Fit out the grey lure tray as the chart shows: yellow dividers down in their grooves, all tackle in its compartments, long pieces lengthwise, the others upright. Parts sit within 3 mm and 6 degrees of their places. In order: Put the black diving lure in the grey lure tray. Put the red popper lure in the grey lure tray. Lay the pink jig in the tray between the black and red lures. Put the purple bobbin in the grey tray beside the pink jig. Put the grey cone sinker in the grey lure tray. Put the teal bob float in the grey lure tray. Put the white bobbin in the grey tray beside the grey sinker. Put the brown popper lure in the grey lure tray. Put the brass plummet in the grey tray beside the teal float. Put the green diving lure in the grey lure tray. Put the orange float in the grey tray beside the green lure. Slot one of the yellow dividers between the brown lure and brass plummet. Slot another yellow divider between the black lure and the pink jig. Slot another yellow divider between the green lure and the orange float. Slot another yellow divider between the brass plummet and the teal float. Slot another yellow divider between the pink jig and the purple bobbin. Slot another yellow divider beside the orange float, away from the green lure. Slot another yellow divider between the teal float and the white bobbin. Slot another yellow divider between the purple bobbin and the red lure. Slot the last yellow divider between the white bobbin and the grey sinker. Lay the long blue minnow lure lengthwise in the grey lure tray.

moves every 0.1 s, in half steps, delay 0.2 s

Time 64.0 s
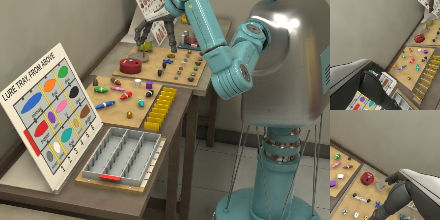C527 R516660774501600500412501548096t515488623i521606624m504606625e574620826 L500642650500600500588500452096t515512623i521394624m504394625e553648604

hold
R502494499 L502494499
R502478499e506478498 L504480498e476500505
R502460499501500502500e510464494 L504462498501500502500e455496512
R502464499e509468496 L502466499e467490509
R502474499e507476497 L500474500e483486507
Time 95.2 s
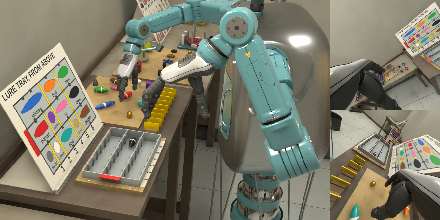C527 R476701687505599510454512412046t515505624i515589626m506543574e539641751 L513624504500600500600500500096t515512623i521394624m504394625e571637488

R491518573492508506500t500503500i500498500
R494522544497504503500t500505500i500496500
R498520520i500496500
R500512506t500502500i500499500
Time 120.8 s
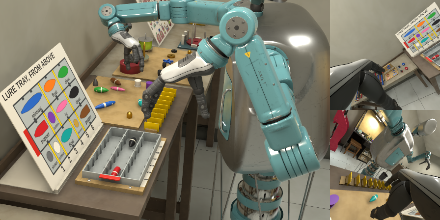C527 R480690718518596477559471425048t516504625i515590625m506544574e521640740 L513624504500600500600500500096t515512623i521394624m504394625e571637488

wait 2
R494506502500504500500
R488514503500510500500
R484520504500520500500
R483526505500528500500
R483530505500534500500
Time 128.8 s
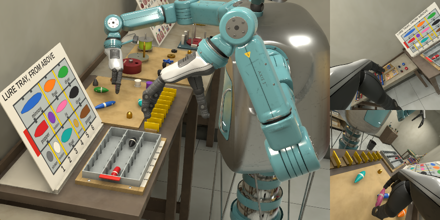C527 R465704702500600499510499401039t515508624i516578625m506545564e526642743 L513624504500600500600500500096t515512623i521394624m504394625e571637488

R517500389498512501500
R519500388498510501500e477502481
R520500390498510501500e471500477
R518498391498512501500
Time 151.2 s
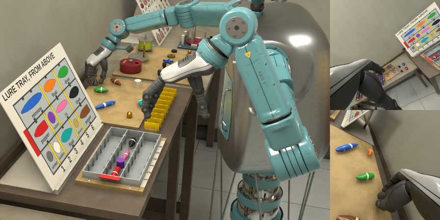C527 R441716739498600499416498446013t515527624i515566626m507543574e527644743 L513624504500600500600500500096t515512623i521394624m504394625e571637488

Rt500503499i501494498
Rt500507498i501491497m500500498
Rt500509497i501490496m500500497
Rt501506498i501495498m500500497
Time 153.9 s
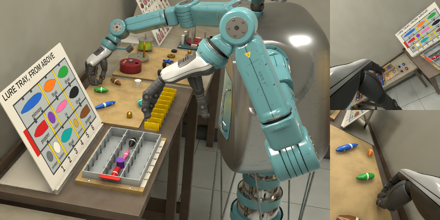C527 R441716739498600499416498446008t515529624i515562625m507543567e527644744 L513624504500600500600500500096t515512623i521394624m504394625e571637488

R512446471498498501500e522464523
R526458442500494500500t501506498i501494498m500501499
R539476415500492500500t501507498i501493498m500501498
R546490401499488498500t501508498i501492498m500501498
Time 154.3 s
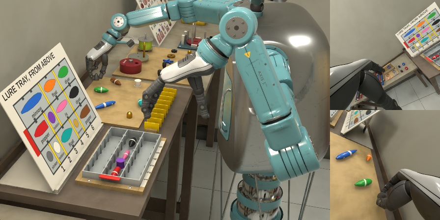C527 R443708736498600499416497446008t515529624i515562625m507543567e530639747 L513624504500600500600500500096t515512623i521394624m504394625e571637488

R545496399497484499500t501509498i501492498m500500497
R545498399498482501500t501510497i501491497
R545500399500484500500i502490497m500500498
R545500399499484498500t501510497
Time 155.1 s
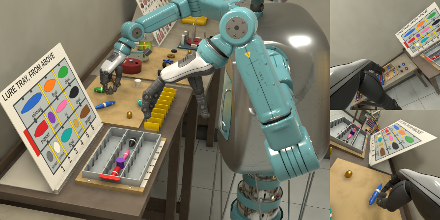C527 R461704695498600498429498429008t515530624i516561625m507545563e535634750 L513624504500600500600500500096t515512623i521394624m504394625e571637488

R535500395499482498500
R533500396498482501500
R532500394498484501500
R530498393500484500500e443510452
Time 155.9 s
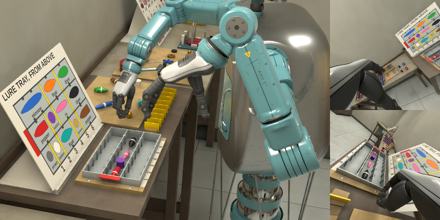C527 R474704653499600498447498415008t515530624i516561625m507545563e516638736 L513624504500600500600500500096t515512623i521394624m504394625e571637488

R521500392498484501500
R519500393498484501500
R517500394500484500500
R518498391500484500500
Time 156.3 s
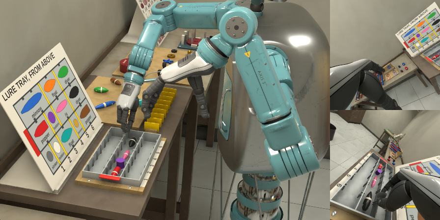C527 R480704627499600497460497409008t515530624i516561625m507545563e505642720 L513624504500600500600500500096t515512623i521394624m504394625e571636488

R518498391498484501500e470502400
R519500393498484501500
R516502396500484500500
R515504410500490500500
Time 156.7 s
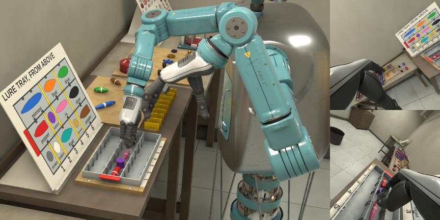C527 R484704604500600497471497404008t515530624i516561625m507545563e497644699 L513624504500600500600500500096t515512623i521394624m504394625e571637488

R512508428498494501500
R508512456
R504512477
R501508491
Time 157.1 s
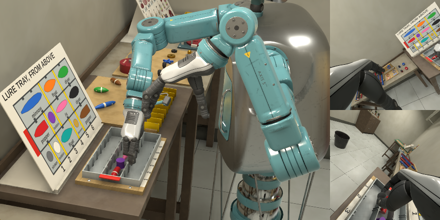C527 R487705585500600498479498402008t515530624i516561625m507545563e495645681 L513624503500600500600500500096t515512623i521394624m504394625e571637488

hold
hold
hold
hold
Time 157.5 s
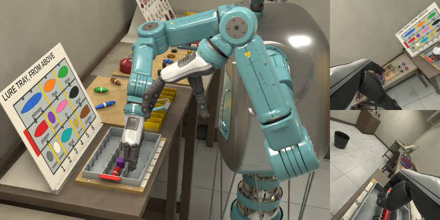C527 R487707581500600497479497402008t515530624i516561625m507545563e496647678 L513624504500600500600500500096t515512623i521394624m504394625e571637488

R503512501501500502500
R504524500t502510497i501490497
R506534500
R504540500
R503534501
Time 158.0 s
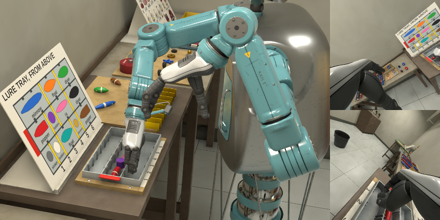C527 R488711582499600497479497402008t516530624i516561625m507545563e496648678 L513624504500600500600500500096t515512623i521394624m504394625e571637488

R502522499
R500510500
hold
hold
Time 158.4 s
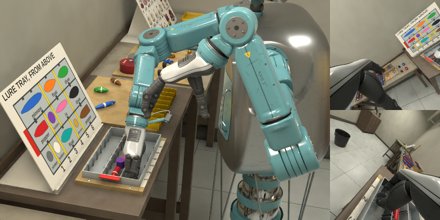C527 R489717581499600497479497402008t516530624i516561625m507545563e498653677 L513624504500600500600500500096t515512623i521394624m504394625e571637488

hold
Rt500505499i500495499
Rt500501500i500499500
Rt500499500i500501500
Rt500498500i500501500
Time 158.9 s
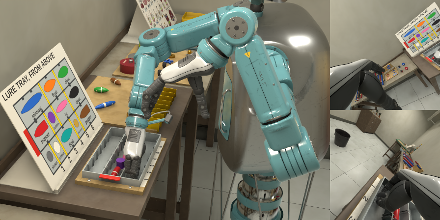C527 R489717582499600497479497402008t516530624i515562626m507545563e498653677 L513624504500600500600500500096t515512623i521394624m504394625e571637488

Rt500498500i500502500
hold
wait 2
R500500500494502502500
R500496504483502505500e503512529
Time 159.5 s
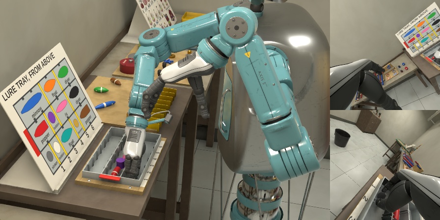C527 R488717582499600497479497402012t516528624i515565626m507545563e498653677 L513624504500600500600500500096t515512623i521394624m504394625e571637488

R500494504472500505500t500495500i500505500m500499503
R501492502468498507500t499489500i500511499m500497504
R500492500468500507500t499487500i500514499m499498507
R500492500470500506500i500510500m499500506
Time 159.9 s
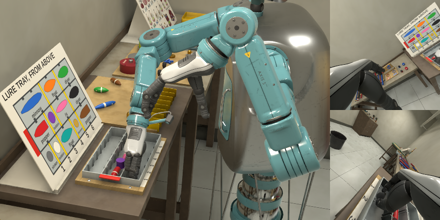C527 R488716582496599486479486403013t516526624i515566626m507544564e499655682 L513624504500600500600500500096t515512623i521394624m504394625e571637488

R500492500470500506500m500501506
R500492500468500507500m500501504
R500494500476500505500i500502500
R498496496488500503500
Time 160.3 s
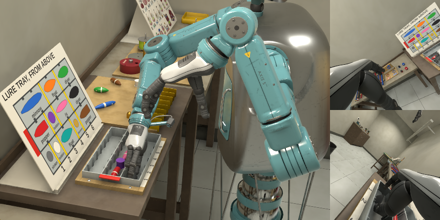C527 R488714581492593464480464409031t515514624i515578625m506543572e503664691 L513624504500600500600500500096t515512623i521394624m504394625e571637488

hold
R498498496
R498498496
R496498491
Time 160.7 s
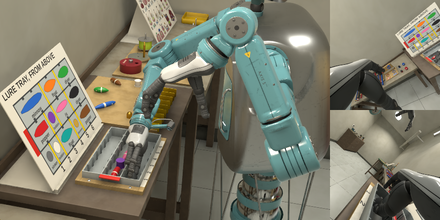C527 R488713580490588454481453414033t515513624i515580625m506543574e507669693 L513624504500600500600500500096t515512623i521394624m504394625e571637488

R497500486
R498500484
R498500486
R497500486
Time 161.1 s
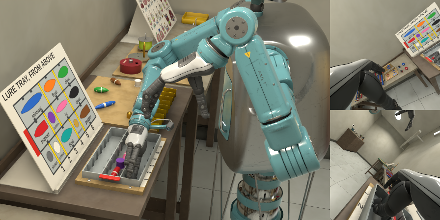C527 R487713578490588454481453414033t515513624i515580625m506543574e506668691 L513624504500600500600500500096t515512623i521394624m504394625e571637488

R497500488
hold
hold
hold
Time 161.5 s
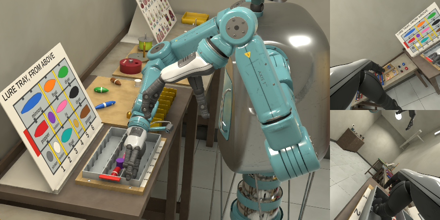C527 R487713575490588454481453414033t515513624i515580625m506543574e506668688 L513624504500600500600500500096t515512623i521394624m504394625e571637488

hold
hold
R498500496
R499500492
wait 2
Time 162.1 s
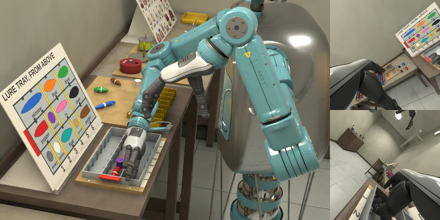C527 R487713575490588454481453414033t515513624i515580625m506543574e506668688 L513624504500600500600500500096t515512623i521394624m504394625e571637488

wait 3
R501500502
R500496504
R499484503
R500470504t500497500i500503500
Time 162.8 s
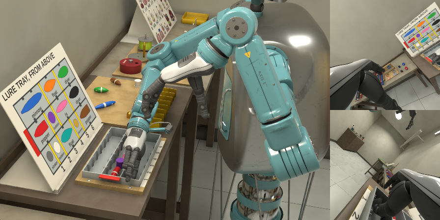C527 R487713574490588454481453414033t515513624i515580625m506543574e506668687 L513624504500600500600500500096t515512623i521394624m504394625e571637488

R501456517t500492500i500508500
R500448537500498500500t500491500i500509500
R501462566504496500500
R500482591508492499500
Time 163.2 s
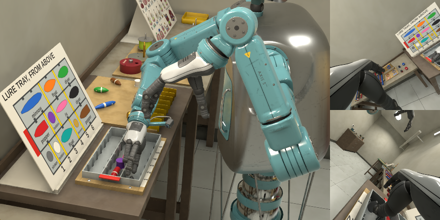C527 R487707576490588454481453414038t515510624i515584625m506543574e504666690 L513624503500600500600500500096t515512623i521394624m504394625e571637488

R499494604512488497500
R500498606512486497500e483386570
R502500605514486497500e484364550
R501502603514486497500
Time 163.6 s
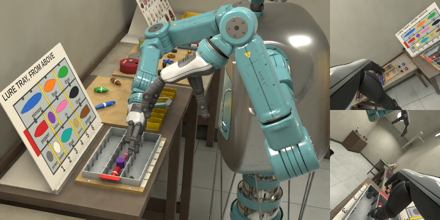C527 R487701594492591458486458411047t515504624i515590625m506543574e502653705 L513624504500600500600500500096t515512623i521394624m504394625e571637488

R498502605514488497500
R494500606514490498500e502348480
R496500601514490498500e514398492
R500500591512488497500e521446520
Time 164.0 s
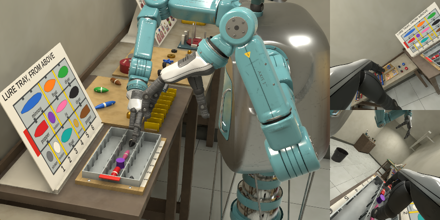C527 R487702616497594465494465406047t515504624i515590625m506543574e499622711 L513624504500600500600500500096t515512623i521394624m504394625e571637488

R498500585511488500500e525480546
R499502587513488499500e531500561 Le493508499
R498504590513490499500e537502565
R498498596513488501500e544500564
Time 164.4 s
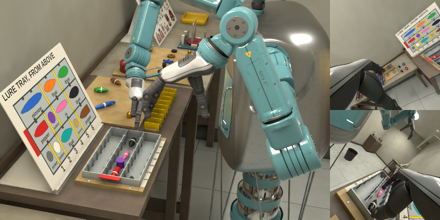C527 R487701633499596472500472404047t515504624i515590625m506543574e503609716 L513624504500600500600500500096t515512623i521394624m504394625e571637488

R503502602515488500500e545506562
R498504607515488500500e548508558
R496502607515486500500e547510552
R498498607515486500500e548508547
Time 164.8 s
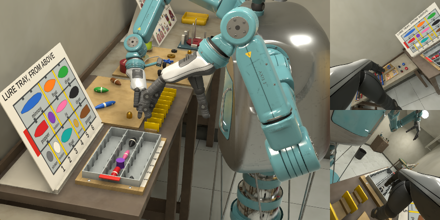C527 R487701656501598481509481402047t515504624i515590625m506543574e512611730 L513624504500600500600500500096t515512623i521394624m504394625e571637488

R500500606513486501500e548514543
R499504604513488501500e550520542
R499508602512488504500e546528537
R499514587510490503500e542536533
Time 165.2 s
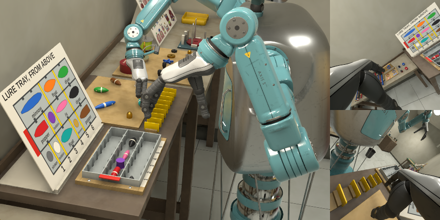C527 R487702679501600491518491402047t515504624i515590625m506543574e523613741 L513624504500600500600500500096t515512623i521394624m504394625e571637488

R499520565506494500500t500504500i500497500e525534520
R498522538t500507500i500495500e510528509
R498520516i500495500e503516503
R500512506503500501500t500505500i500495500e503510503
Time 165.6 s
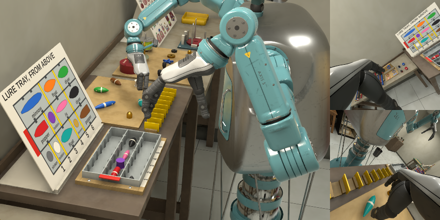C527 R487704697500600497525497403046t515505624i515589625m506543574e531620748 L513624504500600500600500500096t515512623i521394624m504394625e571637488

Rt500504500i500495500
Rt500502500i500498500
R499500498t500506500i500494500m500500499
Rt500499500i500499500m500500501
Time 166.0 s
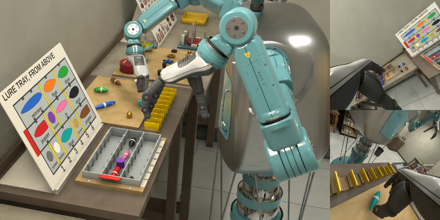C527 R487707700500600498525498403036t515512624i515582625m506543574e532623749 L513624504500600500600500500096t515512623i521394624m504394625e571637488

Rt500504500i500495500m500500499
Rt500499500i500501500m500500501
hold
R500502500t500497500i500504500
R500518504t500492500i500508500
R499536507499502498500t500497500i500502500e497526499
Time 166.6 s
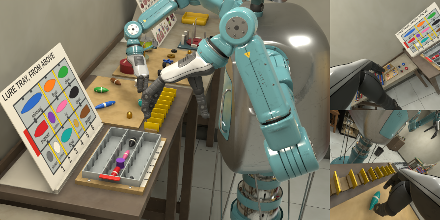C527 R487707699500600498525498403031t515515624i515579625m506543574e532623749 L513624504500600500600500500096t515512623i521394624m504394625e571637488

R500542504t500494500i500506500e497532499
R501536502498502501500e500530500
R500520500e500516500
Re503506501
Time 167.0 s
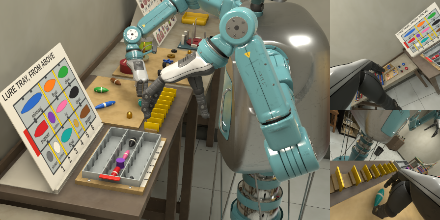C527 R487713700501600498524498403039t515509624i515584626m506543574e531627748 L513624504500600500600500500096t515512623i521394624m504394625e571637488

Rt500499500
Rt500504500i500498500
Rt500506500i500496500
Ri500496500
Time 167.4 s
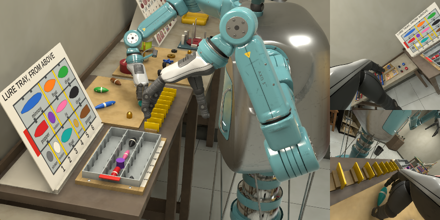C527 R487716700500600498524498403044t515506624i515588626m506543574e531629748 L513624504500600500600500500096t515512623i521394624m504394625e571637488

Rt500505500i500496500
Rt500504500i500495500
Rt500499500i500499500
Rt500503500i500496500m500500499
Rt501507500i501494500m500500497
hold
Rt500509500i500493500m500500497
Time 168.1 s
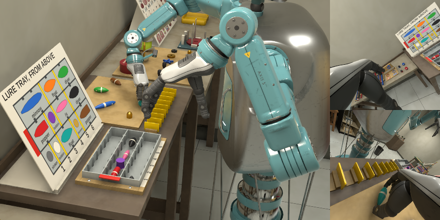C527 R487716700500600498524498403038t515510624i515583626m506543574e531629748 L513624504500600500600500500096t515512623i521394624m504394625e571637488

Rm500500497
Rt500508499m500500497
Rm500500497
R499500498
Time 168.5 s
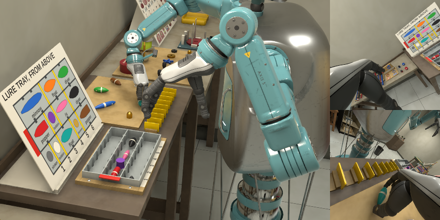C527 R487715700500600498524498403036t515512625i515582626m506543570e531629748 L513624504500600500600500500096t515512623i521394624m504394625e571637488

R500488500m500500497
R499474498
R500458489e514492507
R500448474500502500500m500501498e511492506
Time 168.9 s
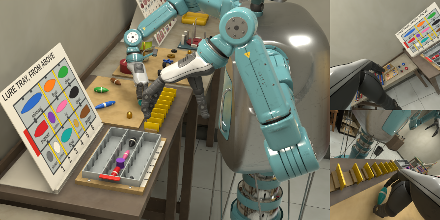C527 R487714700500600497524498403036t515512624i515583626m506543566e531629749 L513624504500600500600500500096t515512623i521394624m504394625e571637488

R503458445502506499500
R506474413500510500500
R505488396500512500500
R506496394500514500500
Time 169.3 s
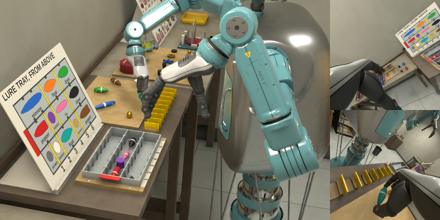C527 R487705692500600498521498402036t515512624i515583626m506544564e533627750 L513624504500600500600500500096t515512623i521394624m504394625e571637488

R506500394498514501500
R506500394498514501500
R506500394498516501500e439474447
R506498394498516501500
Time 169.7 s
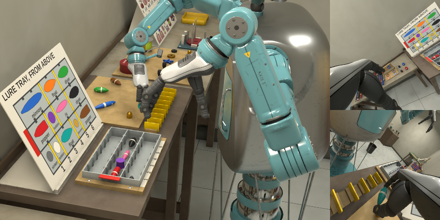C527 R488704669500600498511498401036t515512624i515583626m506544564e524625744 L513624504500600500600500500096t515512623i521394624m504394625e571637488

R506498394498516501500
R508500393498514501500
R507500396499514498500e435424369
R507500402499514498500
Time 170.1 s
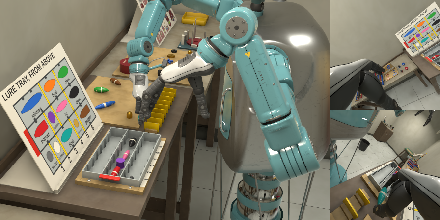C527 R490704646500600498500498400036t515512624i515583626m506544564e510618730 L513624504500600500600500500096t515512623i521394624m504394625e571637488

R504498416500512500500
R503500434498510501500e489448379
R502500443498510501500e497478413
R503500438500510500500e500488420
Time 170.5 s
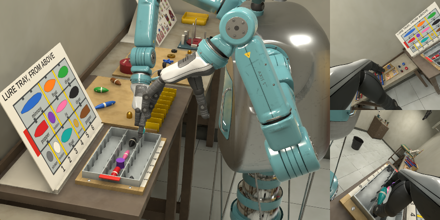C527 R491704627500600498491498400036t515512624i515583626m506544564e500601699 L513625503500600500600500500096t515512623i521394624m504394625e571637488

R503500419501510502500e504488405
R505502407501512502500e507496402
R505506418500510500500e509504416
R505510438e505512444
